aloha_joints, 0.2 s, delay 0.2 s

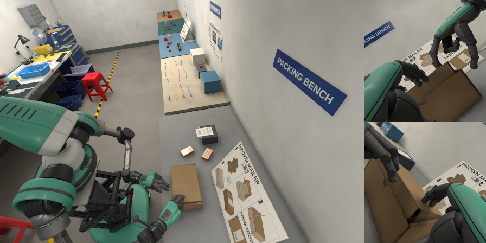R joints 18 37 2 104 83 -59 -44, 549 -227 96, 34 37 -87, 59 64 50, 74, tips 15 2 124, 24 90 126, 6 91 125, -10 40 66, -22 39 60. L joints 46 19 -81 111 -43 -64 81, 481 -125 85, 72 -27 -64, -60 24 -77, 70, tips 15 -4 125, 23 -89 126, 6 -89 125, -10 -40 66, -21 -39 60. Torso joints 223. Base. Camera 636 -536 961, 1 72 -69, 99 -11 -11
[0.803, 0.338, -1.409, 1.932, -0.754, -1.113, 1.407, 0.73, 0.015, -0.004, 0.125, 0.023, -0.089, 0.126, 0.006, -0.089, 0.125, -0.010, -0.040, 0.066, -0.021, -0.039, 0.060, 0.312, 0.646, 0.031, 1.815, 1.446, -1.032, -0.770, 0.77, 0.015, 0.002, 0.124, 0.024, 0.090, 0.126, 0.006, 0.091, 0.125, -0.010, 0.040, 0.066, -0.022, 0.039, 0.060, 0.223, 0.000, 0.000, 0.000]

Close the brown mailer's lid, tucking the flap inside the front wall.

[0.826, 0.524, -1.367, 2.191, -0.650, -1.163, 1.333, 0.73, 0.015, -0.004, 0.125, 0.024, -0.090, 0.126, 0.006, -0.089, 0.125, -0.010, -0.040, 0.065, -0.021, -0.039, 0.059, 0.218, 0.637, 0.060, 1.852, 1.448, -1.003, -0.807, 0.74, 0.016, 0.002, 0.124, 0.025, 0.085, 0.126, 0.006, 0.091, 0.125, -0.010, 0.040, 0.066, -0.021, 0.039, 0.060, 0.224, 0.000, 0.000, 0.000]
